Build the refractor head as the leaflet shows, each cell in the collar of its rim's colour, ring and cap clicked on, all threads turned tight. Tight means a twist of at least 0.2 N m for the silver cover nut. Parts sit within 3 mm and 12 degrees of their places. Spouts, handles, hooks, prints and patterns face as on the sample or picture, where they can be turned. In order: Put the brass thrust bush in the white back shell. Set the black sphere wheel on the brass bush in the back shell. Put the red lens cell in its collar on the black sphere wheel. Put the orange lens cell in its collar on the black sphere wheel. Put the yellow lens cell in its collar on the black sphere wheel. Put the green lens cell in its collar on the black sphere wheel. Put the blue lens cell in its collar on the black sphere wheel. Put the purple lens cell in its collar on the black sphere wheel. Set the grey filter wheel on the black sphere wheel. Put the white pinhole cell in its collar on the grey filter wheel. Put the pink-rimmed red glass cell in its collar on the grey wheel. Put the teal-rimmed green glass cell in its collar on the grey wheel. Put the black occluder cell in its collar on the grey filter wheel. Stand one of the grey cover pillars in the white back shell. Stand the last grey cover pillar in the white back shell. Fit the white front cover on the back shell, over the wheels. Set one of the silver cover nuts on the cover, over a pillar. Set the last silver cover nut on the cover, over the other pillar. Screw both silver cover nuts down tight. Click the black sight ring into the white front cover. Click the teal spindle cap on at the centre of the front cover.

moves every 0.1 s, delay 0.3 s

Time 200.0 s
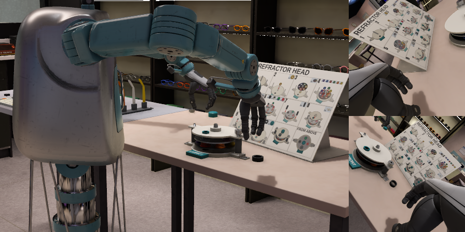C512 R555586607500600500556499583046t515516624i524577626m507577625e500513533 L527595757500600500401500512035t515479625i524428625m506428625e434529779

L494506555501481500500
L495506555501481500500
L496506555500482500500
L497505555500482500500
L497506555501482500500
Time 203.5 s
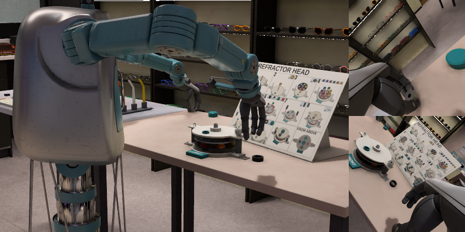C512 R555586607500600500556500583046t515516624i524577626m507577625e500513533 L522614837500600500431500427018t515468624i524435625m506436625e453544774

L500484468500509500500
L499491456500513500500
L499495448499515500500t501485496i498507498m500509497
L499495445499515500500t502483495i498508498
L499494444499516500500t502481494i498509497m499510496
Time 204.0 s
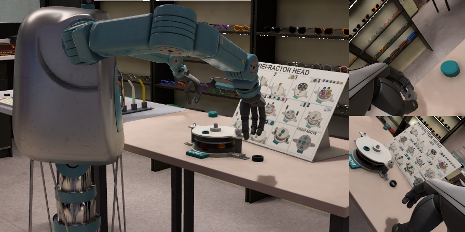C512 R555586607500600500556500583046t515516624i524577626m507577625e500513533 L522604827500600501425501434018t515468624i524435625m506436625e440534778

L499494443499516500500
L500494443499516500500
L500495444499516500500
L500494444499516500500
L499494444499516500500
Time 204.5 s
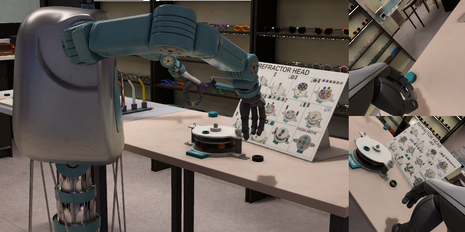C512 R555586607500600500556500583046t515516624i524577626m507577625e500513533 L521601797500600501409501458017t516468624i523435625m506437625e430526779

L499494445499516500500
L499495445499516501500
L500495444500516501500
L500494444500515500500t500485495i499508498m500508497
L499494445499515500500t500488496i500506498m501507497
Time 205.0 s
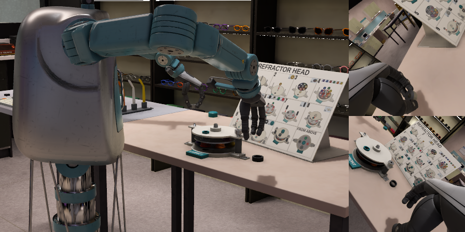C512 R555586607500600500556500583046t515516624i524577626m507577625e500513533 L520597768500600501401500486017t516468624i523435625m505437625e429525779

L499494445499516500500
L500494444499516500500t500487496
L500494444500516500500i499506499e524516497
L499494445500516500500
L499493445500516500500
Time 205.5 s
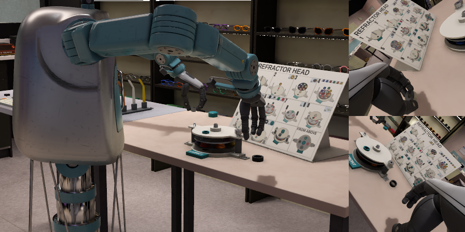C512 R555586607500600500556500583046t515516624i524577626m507577625e500513533 L519594738500600501401500515018t516469624i524435625m507437625e436531779

L499494446499515500500t501485495
L500494448499514500500
L500498454499513500500i499507498m499508497
L500502463500511500500
L500506476500507500500
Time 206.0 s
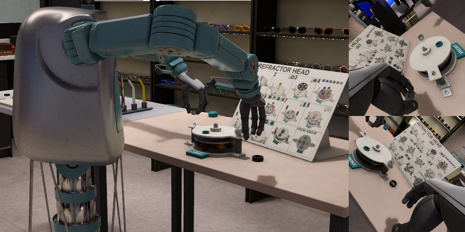C512 R555586607500600500556500583046t515516624i524577626m507577625e500513533 L519591709501600500410500543018t515469624i524435625m507437625e452542775

L499508487
L499506495499501500500
hold
hold
hold
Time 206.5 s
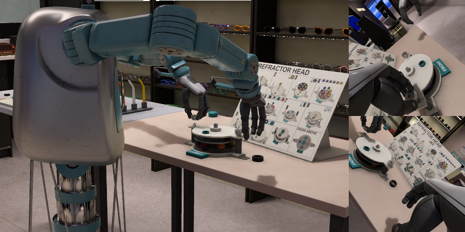C512 R555586607500600500556500583046t515516624i524577626m507577625e500513533 L519593694500600500416500555018t515468624i524435625m506437625e460548770

hold
L500504501501500501500
L500508502
L500509501
L500507501
hold
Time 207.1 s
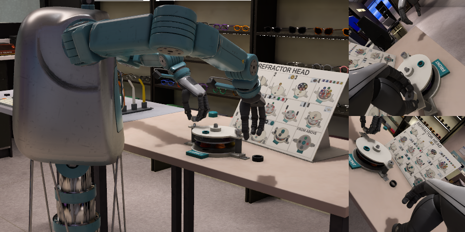C512 R555586607500600500556500583046t515516624i524577626m507577625e500513533 L519594694500600500416500555018t515468624i524435625m506437625e460548770

L500501500
hold
hold
L500500500500509500500
L500500500500519500500
L500500500500529500500
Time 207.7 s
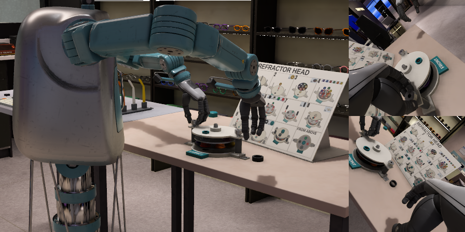C512 R555586607500600500556500583046t515516624i524577626m507577625e500513533 L519596695500600500416500555018t515469624i524435625m506437625e459549770

L500501500500538500500
L500501500500544500500t501485496i498508498
L500500500500547500500t501482494i498509497m500510496
L499500500500550500500
L499500500500553500500
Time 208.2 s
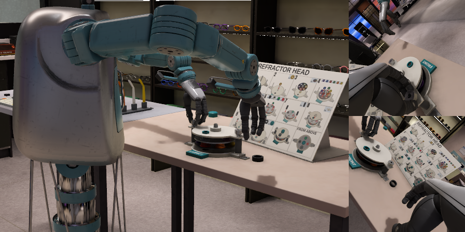C512 R555586607500600500556500583046t515516624i524577626m507577625e500513533 L519597695500600501452499587017t516468624i524435625m506437625e462546770

L499500500500551500500
L499500500500547500500e533500475
L498500500500538500500
L498500500501528499500t501483495i499508498m500509497
L498500500501516499500t501492498i499503499m500504499
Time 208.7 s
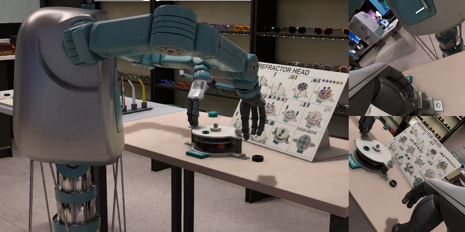C512 R555586607500600500556500583046t515516624i524577626m507577625e500513533 L519597694500600500539500592017t515468624i524436625m506437625e479548758

L498500501501506500500t500499500i500499500m500499500
Lt501500500i500498500m500498500
Lt500501500i500498500m500498500
Lt501501499i500497500m500498499
Lt501503499i500496500m500496499
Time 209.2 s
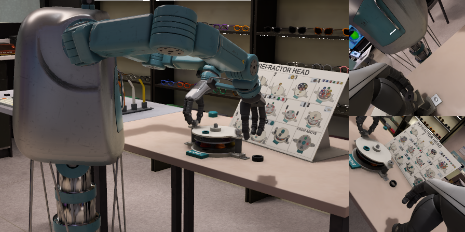C512 R555586607500600500556500583046t515516624i524577626m507577625e500513533 L519596694500600500569500572020t515471625i523435625m506436625e484548754

Lt501507500i500494501m500493500
Lt500507500i500496500
Lt500504500i500498500m500497500
hold
hold
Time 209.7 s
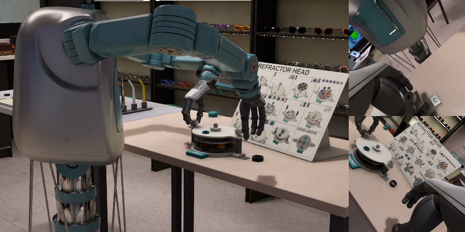C512 R555586607500600500556500583046t515516624i524577626m507577625e500513533 L519596695500600500569500573031t515476624i523430625m506430625e484548754

hold
L500493500
L500485500
L500480500
L501480500
L501484500
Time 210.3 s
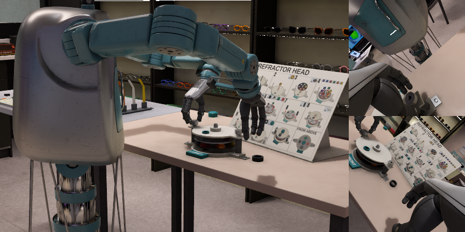C512 R555586607500600500556500583046t515516624i524577626m507577625e500513533 L519594695500600500569500573035t515478624i523429625m506428625e484547754

L500489499
hold
hold
L500500500
hold
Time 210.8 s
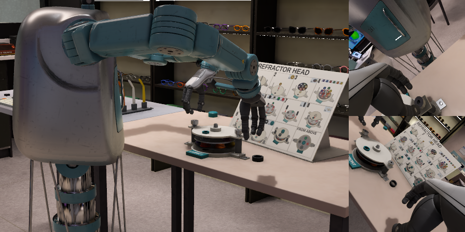C512 R555586607500600500556500583046t515516624i524577626m507577625e500513533 L519586694501600500569499573035t515478624i523429625m506428625e485544754

B500500501
B501499509
B502496522
B503492538
B505490551
L500500500 B506488561
B506487567
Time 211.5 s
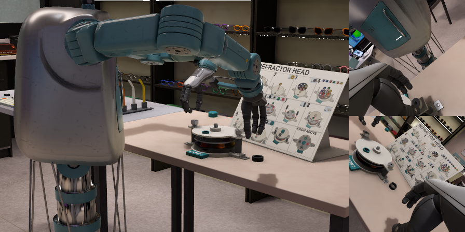C512 R558586614500600500550500587046t515516624i524577626m507577625e508513537 L516586699501600500564499577035t515478624i523429625m506428625e478544756

B506487569
B506488566
B506489560
B505490550
B503493537
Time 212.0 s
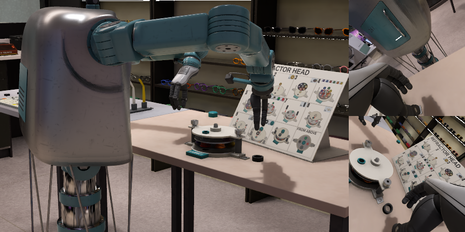C512 R565586641500600500527500596046t515516624i524577626m507577625e536513554 L504586714501600500543499590035t515478624i523429625m506428625e453544760

B502496522
B501499508
hold
hold
hold
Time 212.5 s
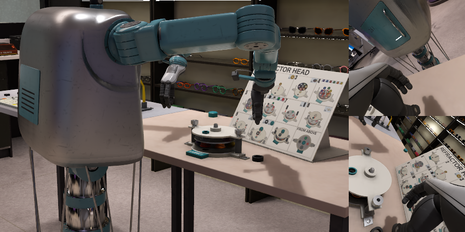C512 R566586656500600500515500599046t515516624i524577626m507577625e548513566 L497586720500600500531499595035t515478624i523429625m506428625e440544759

hold
L500500500499500500500
hold
hold
R490502503t500504500i500495500m500496500 L506500493500497500500i500499500m500499500
R481503505t500505500i500494500m500495500 L514501485500494500500t500495500i500501500m500502500
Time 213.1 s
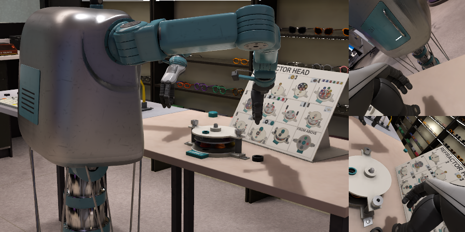C512 R566586655500600500515500599046t515516624i524577626m507577625e548513566 L497586720500600500532500595035t515478624i523429625m506428625e441544760

R474504507t500505500m500495500 L522502475500491500500t500499500m500501500
R472505508t500504500i500497500m500496500 L528503468500488500500t500495500m500502500
R477504507i500498500m500499500 L531503465500486500500t501489498i500505500m500505499
R485503504t500508499i500495499m499496499 L531503465500486500500t500498500i500500501m500501500
R493501502t499500500i500499500m500499500 L527503470500488500500t500504501m500499501e521501486
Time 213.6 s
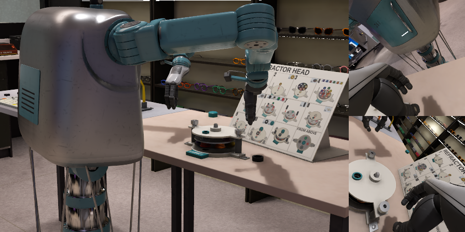C512 R558587658500600500515500599036t515521624i524571626m507572625e549512567 L503587712500600500522500598032t515476624i523429625m506429625e448546756

Rt499500500i500501500 L522502476500491499500i500498500e517499489
R500500500 L515501484500494499500
Rt500499500m500501500 L509502489500496500500
L505501495
hold
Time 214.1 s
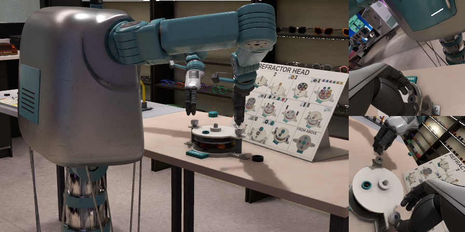C512 R552588659500600500515500599031t515524624i524569625m507570625e549513568 L518588696500600500501500600031t515475625i523430626m506430625e458547749

hold
hold
hold
hold
hold
R500501499
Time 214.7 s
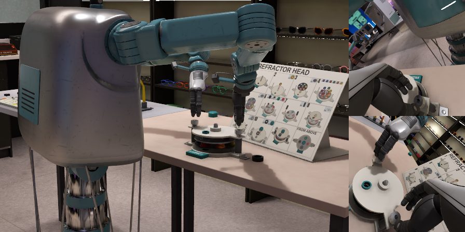C512 R553588659500600500515500599032t515523624i524570625m507570625e549513568 L519589694500600500498500600032t515476625i523430625m506429626e459547748

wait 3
R500509500499500500500 L499510500
R500518501 L498519500500500499500
R500520501e503508508 L498520501
R500515500500499500500 L500514501500498500500
R500507499500492500500e501507502 L500508500500492500500
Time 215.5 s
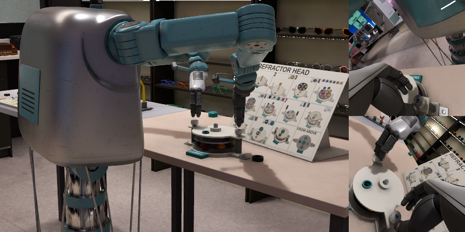C512 R552591659500600500515500599032t515523624i524570625m507570625e550515569 L519591694500600500498500600032t515476625i523430625m506429626e458549748

R500502499500483500500e500507499 L500502499500484500500
R501500500500477500500e500512498 L500500499500478500500
R501500501500474499500e501521500 L500500500500475500500
R500501500500471500500 L500501500499472500500
R501500500500463500500e502529510 L500500501500465500500
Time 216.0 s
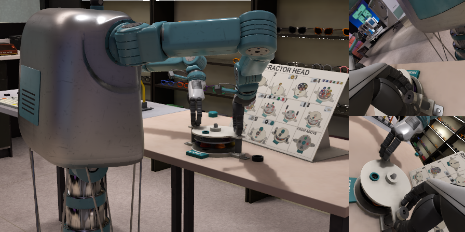C512 R553596659500600499499501600032t515523624i524570625m507570625e550519570 L519596694500600500482500598032t515476625i523430625m506429626e453551750

R500499500501454500500 L499499500500457500500e480510505
R499501499501449500500 L499500499500452500500
R500500501500446500500 L500501500500449500500
R500500501500445500500 L501500501500447500500e501523486
R500500500500444499500 L501500500500446499500
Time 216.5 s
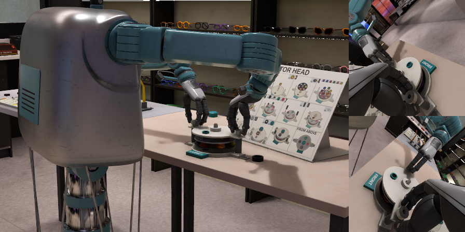C512 R553596659500600500437500577032t515523624i524570625m507570625e552531579 L518597694500600501426499568032t515476625i523430625m506429626e444555754

R500500499500444499500e495496553 L501499500500446499500e521521474
R500501500499444499500i500499500m500499500 L501500500500446500500t500497500i500501500m500502500e530515470
R501500500499448498500t500504500i500495500m500495500 L501500500501450500500t500494500i500504500m500506500
R501500500500453498500e491493532 L500500500501455501500e530508467
R502500499500462499500t500504500i500495500m500495500 L500500499500464501500i500504500m500505500e533481485
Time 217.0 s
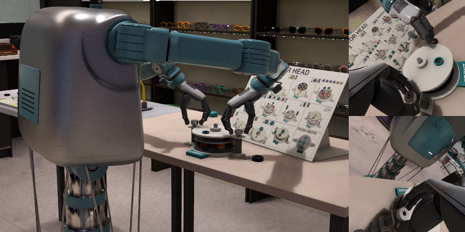C512 R552596659499600501401499487032t515523624i524570625m507570625e550533606 L519596694500600500403500477032t515476625i523430625m506429626e451566742

R501500500499472499500t500503500i500497500m500497500 L500500499501473501500t500498499i501500500m500501499e534458502
R501500500499490499500t500501500i500499500m500499500 L500501501501490500500t500494498i500502499m500504498e523455511
R500500500500508499500t501506499i500497499m500498499 L500500501500508500500t501487496i499505498m500506497e506467516
R500500500500525500500t501511497i499495498m500496498 L500500501500524501500i499505499
R500500500500537500500t501507498i500498499m500498499 L500500501500537501500t501487496
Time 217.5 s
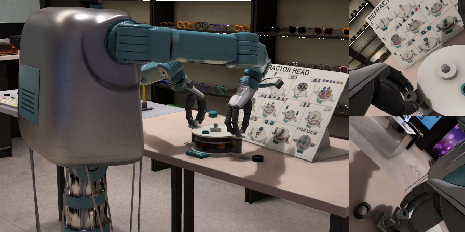C512 R553596659500600500432500427022t515527624i524564626m507565625e547530616 L519596694500600501437500422022t515471625i524434625m506435625e466555737

R500500500500547500500e509503469 L500499501499547500500t500486496i499505499m500506498
R500500499500552500500t501507498i500497499m499497499 L500499500499553500500t500484495i499506498
R500500500500555500500t501509498i499496499m499496499e509500452 L501499500500556500500
R500500500500556500500t501510498i499495499m500495498 L500500500500557500500m500507498
R500499500501550500500t502512497i499494499m500494498 L500499500499551499500e484475515
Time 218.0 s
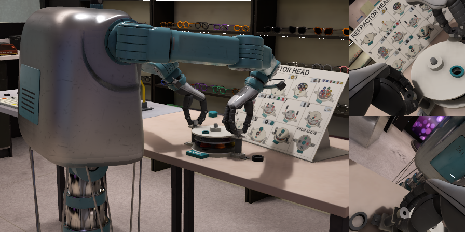C512 R553596659501600500402501479020t515529624i524563625m507565625e551532603 L518597694499600501404500471018t516469624i523435625m506436625e455546751

R500499500501542500500i499493498 L500499499498542499500e497466508
R500499500501537500500 L501499499499537500500e509463501
R501499500501536500500t502514496i498491497m500491497 L501499500499535500500
R501499500500535500500e497489474 L501499500499535499500
R501500500500535500500e497481480 L501499499500535499500e511504493
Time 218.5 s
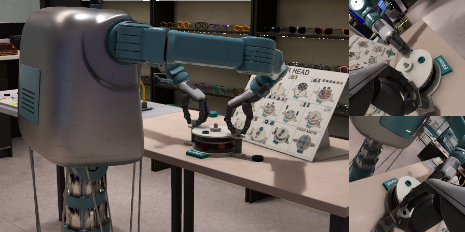C512 R552596659501600499422501563019t515530624i524563625m506564625e552531580 L518597694500600501418499557018t516468624i523435624m506436625e450530758

R501500499500534500500 L501499499500534500500
R501500499500532500500 L501499499500533500500
R501500499500531500500 L500499498499532500500
R500500499500530500500e498492494 L500499498500531500500t499485496e519506486
R500500499500532500500e498510491 L500499498500533500500
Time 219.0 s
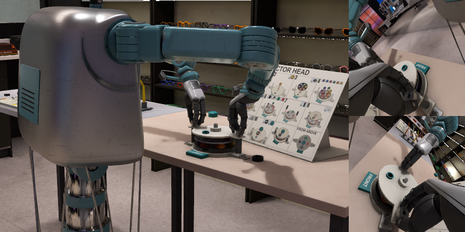C512 R552597659501600499475501597018t516530624i524563625m507563625e550523570 L519597694501600500467500594018t516469624i523435624m506436625e456532754

R500500499500535500500e497527490 L500499498500535500500
R501500499500538500500e498530496 L499499498500537500500
R501500499500544500500 L499499499501543500500
R501500499500551500500 L499499499501551500500
R501499499500552500500 L499499498501552501500e531496459
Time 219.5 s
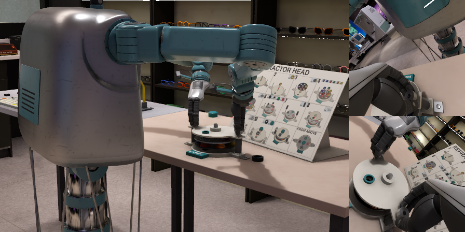C512 R552597659500600499534501594018t516530624i523563625m507563625e549529567 L519597694501600499527501596018t516469624i523435624m506436625e467535745

R501499499500548499500t500513496i499492498m499494498 L499499498501548501500t498487496i500505499m500505498
R501499499500539499500t499506498i500497499m500497499 L499499499501539500500t499494498i500502499m500502499
R501499499499528500500t499500500i500501500m500501500 L498499499501529500500t500500499i500499500m500499500
R501499499499510500500t500499500i500502500m500502500 L498499499501511500500t500501500m500499500
R500500499500492500500t500499500i499502500m500502500e501494493 L499499500501493501500t500501500i500498500m500498500e498498504
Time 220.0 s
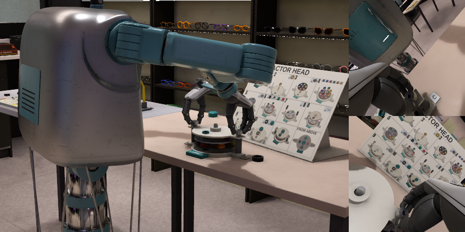C512 R552597660500600500593500536018t516529624i524562625m506563625e551538582 L519597694500600499590500543018t516469624i524436625m506436625e481534726

R500500499500475500500t500499500i500502500m500503500 L499500500501476501500t500501500i500497500m500497500
R500500499500463500500t500497500i500504500m500504500 L499500500501463500500t500502500i500495500m500496500
R499500500500454500500 L499501500500454500500t500505500m500496500e477503534
R498501500500448500500 L499500501500448500500t499505500i500498501m500497500
R499500500500450500500i500502500m500502500e496480476 L500499501500450500500
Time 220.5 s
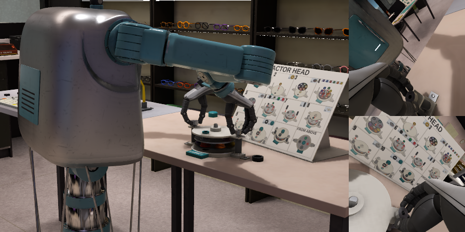C512 R553596659500600499591501543024t516526624i524565625m507566625e551536577 L519596694500600500587500549025t516473625i524433624m506433625e478535731

R500500500500456501500m500502500 L500500501499457500500t499501500
R501499500501461501500t499500500 L500500501499462500500e473498526
R500500500501464501500i500501500 L500500500499464500500
R501499500501465500500 L500500500499465500500
R500499501500466500500e503497511 L500500500500466500500e480489516
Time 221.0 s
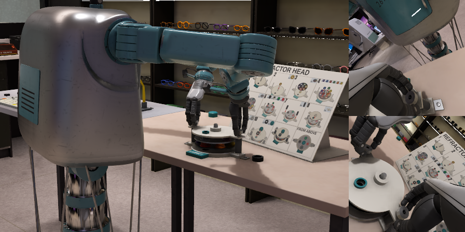C512 R552597659500600498527502596030t516524624i524569625m507569625e549527566 L519597694501600500520500598033t515478625i524430625m506430625e463535748

R500500501500466500500t500499500 L500500500500467500500e484480513
R500500500500467500500 L500500500500468500500
R499500499501467500500 L500500500500468500500e492476506
R499500500501467500500 L499500500499468500500e494482504
R499500501500467500500 L499500499499468501500e493502504
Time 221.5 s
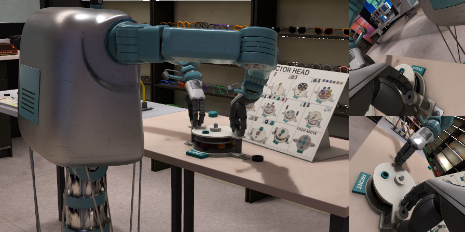C512 R553596659501600499466501594031t515524624i524570625m507570625e551527572 L519597694501600501458500591032t515477625i524430625m506430625e454528756

R500500501500467500500 L499500499499467501500e489525505
R500500500500466500500 L501500500500466500500e490537502
R500501499500461499500 L501500501501460500500
R500500500500452499500 L501500501501451500500
R500501500499446499500e495500552 L502500500500446499500
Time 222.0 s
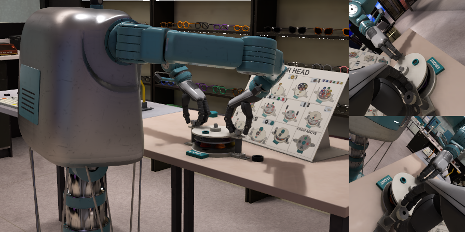C512 R553596659500600500422500563032t515523624i524570625m507570625e552531582 L518597694499600500418499557032t515477625i524430625m506430625e451528758

R500501500499444500500 L501500500500444499500t500498500i500501500
R501500500500447500500t500505500i500496500m500496500e491496543 L501499500501447499500t500494500i500505500m500505500
R501500500500452499500 L500500499501451500500
R501500500500461499500i500496500m500496500 L500500499501460501500t500494500i500505500m500505500e526510471
R500500500499471499500t500504500i500496500m500496500 L500501499501471501500t500498500i500501500m500500499e522495479
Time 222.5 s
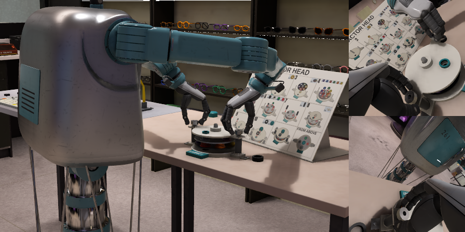C512 R552596659500600501402500480032t515523624i524570625m507570625e550533605 L519597694500600500404499473032t515477625i524430625m506430625e457543751

R500500500500483499500t500502500i499500500m499500500 L500500500501483500500t501492498i500504499m500503499
R500500500500493500500t501507498i500498499m500498499 L500500500501493500500t501486496i499506498m500506498e507495496
Rt501513496i499496498m500496498 L500500500t502483495i499508498m500507498
Rt501510497i500497499m500497498 Lt502485495
Rt501511497i500497500m500496499 Lt502484495i499508498m500507498
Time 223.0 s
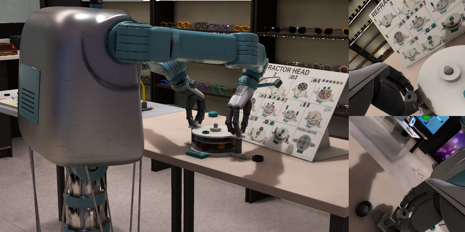C512 R553596659500600501434501425022t515528624i523565625m506565625e547531616 L519596694500600500440500420020t515470624i524435625m506435625e470546738

R499500499500506499500t501512496i500496499m500495498 L500500501500505500500e499491505
R499500499500514500500t501513496 L500500501500514500500e497481511
R499500499500525500500t501515496i499495499m500493498 L500500500500525500500t501486496i499507498m500505498
R500500500500536500500e506502481 L500500500500536500500
R500500499500546500500 L500500500499545500500t501487496i499506498m500504498
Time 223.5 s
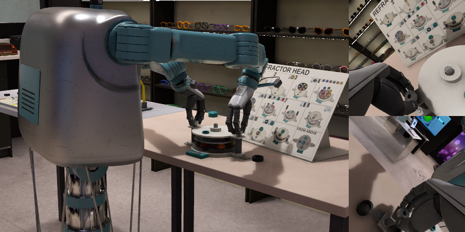C512 R553596659500600501430501428019t515530624i524563624m506564624e548531615 L519597694500600501436501423018t515470624i524437625m506437625e469542740

R500500499500553500500 L500500500499552500500t500489497i499505499m500503499
R500500500500556500500e509501452 L500500500500556500500t500490497
R500500500500556500500i499495498 L499501499500557500500
R500500500501550501500e503497452 L500500499499550500500
R500500500501541501500 L500500499499540500500
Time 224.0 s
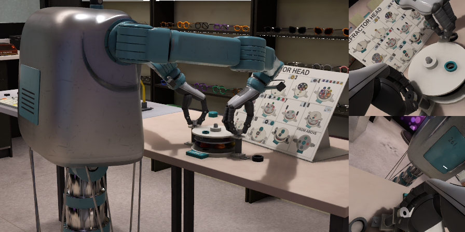C512 R553596659501600500400501496018t515530624i524563625m507564625e552533598 L519597694500600501401500488018t516470624i524436625m506437625e455534755

R500500500501535500500 L500500499499534500500
R500500500500532500500 L500500500499532500500
R501499500500531500500e497493475 L501500500500532500500t501491498
R501500500500531500500 L501500500500531500500t502490497m500505498e507504496
R501500500500531500500e498483484 L500500500500531500500
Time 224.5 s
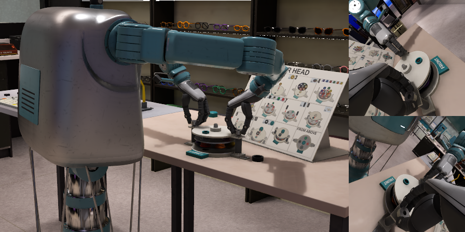C512 R552597659501600500428501569018t515531624i524563624m507564625e552531578 L519597694500600501422500563018t515470624i524436626m506436625e452523757

R501500500500531500500 L500500499500532500500t500490497m500504498
R501500500500531500500 L500500499499532500500t500489497
R501500500500531500500 L500500499499531499500t500488497i499506498
R500500500500531500500e498497493 L499500499500531499500t500486496i499507497m500505498e518508486
R500501500500534500500e497516490 L499500499501534500500i499507498
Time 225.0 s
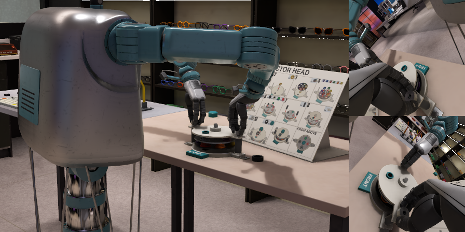C512 R552597659501600499476501597018t516531624i524563624m507565625e550523570 L519597694500600500469500595018t516470624i524436626m506437624e457530754

R501501500500537500500e497529492 L500499499501537500500t501485496m500506498
R502500499500540500500 L500500499500540500500t501484495
R502500500500547500500 L500500499501546500500
R502500500500553499500t502513496i499493498m499492497 L500500499501552500500t501486496e532498460
R502500499500551499500 L499500499501551500500t501487496i499506498m500505498
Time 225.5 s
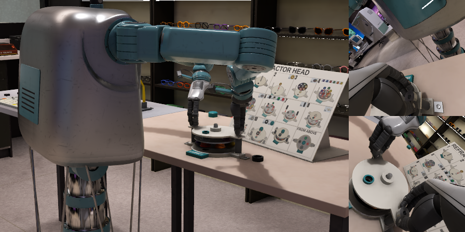C512 R552597659500600499537501593018t516531624i524563624m507565625e549530567 L519597694501600499531501595018t515470624i524437625m506437624e469534743

R502500499500546499500t501510497i499495499m499494498 L499500500501546500500t501491498i499504499m500503499
R502500499500536500500t499504499i500499500m500499500 L499500500501536500500t500497500i500501500m500501500
R502500499500524500500t499500500i500501500m501502500 L500500500501524500500t499500500i500499500m500499500e509495484
R501500499499505500500t499500500i500502500m501503500 L500500500501505499500t499500500i500498500m500498500
R501500499499487500500t499500500i500503500m501503500 L500500500502487499500t499501499i500498500m500497500
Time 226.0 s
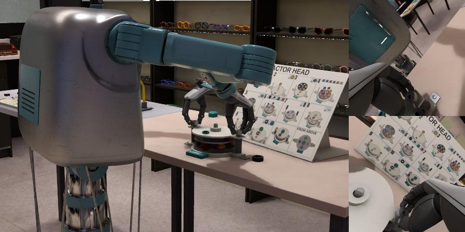C512 R552597660499600500595501532018t517530624i524563624m506563624e551538583 L519597694500600498592501539019t515471624i524437625m507437624e481534725

R501500499500471500500t499499499i500503500m500503500 L500501501501471500500t500501499i500497500m500497500
R500500499500459500500t499498499i500503500m500504500 L500501501500460500500t500504499i500495500m500495500e483503528
R499501500500451500500i500501500 L500500501500451500500t500504500i500495500
R499501500500447500500e495482467 L500500501500448500500e469500540
R499500500500451500500t500498500i500501500e497479479 L500500501499452500500m500498501
